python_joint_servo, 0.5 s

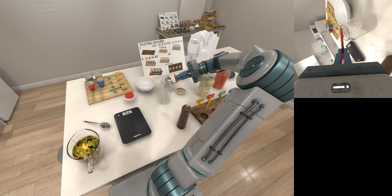R joints 86 34 44 93 34 77 -12, 467 -282 232, 47 69 -54, -46 -33 -82, 7. Torso joints 537. Base. Head -24 44. Camera -1 116 642, 66 -29 -69, -41 -91 0
arm.servo_j([1.500, 0.591, 0.764, 1.621, 0.596, 1.344, -0.203])
arm.gripper.move(0.007)
torso.move(0.537)
base.move(0.000, 0.000, 0.000)
head.move(-0.418, 0.767)

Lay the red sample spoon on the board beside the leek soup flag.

arm.servo_j([1.663, 0.591, 0.663, 1.631, 0.794, 1.371, 0.141])
arm.gripper.move(0.000)
